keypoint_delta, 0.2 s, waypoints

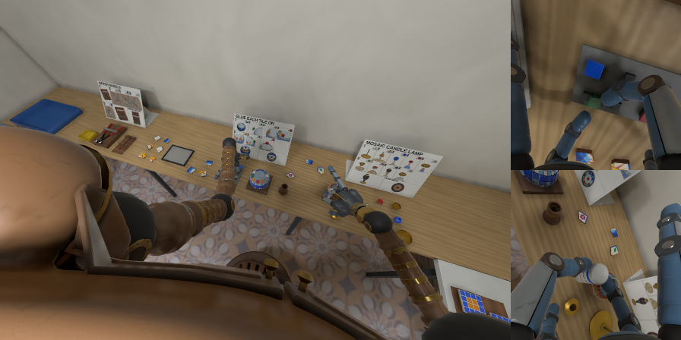R 380 786 368, -15 67 73, 98 0 20, 26, tips 0 -22 178, 127 0 173, 0 23 179, -116 0 177. L -165 1021 682, -6 99 12, 67 13 -73, 30, tips 0 25 163, 142 0 161, 0 -25 163, -146 0 158. Base. Head 18 57. Camera 1041, 0 84 54, 100 0 0

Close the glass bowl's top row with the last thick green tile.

R499499500516501503488501496t500510495i503500498m500486493r500500500 L499507500504501498498500505t500501501i504500496m500500499r501500501 B500500500 E495501
